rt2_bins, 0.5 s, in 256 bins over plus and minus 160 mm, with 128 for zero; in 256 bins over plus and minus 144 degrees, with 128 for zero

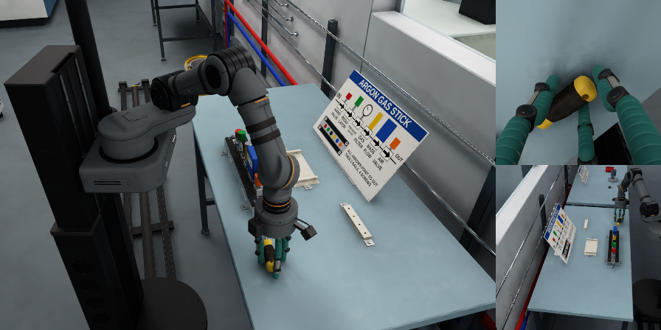R 442 -205 18, 0 0 -100, 15 -99 0, 52. Base. Camera 384 -911 846, -1 81 -59, 100 1 0

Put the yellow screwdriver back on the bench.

0 128 128 141 128 128 128 151 128 128 128
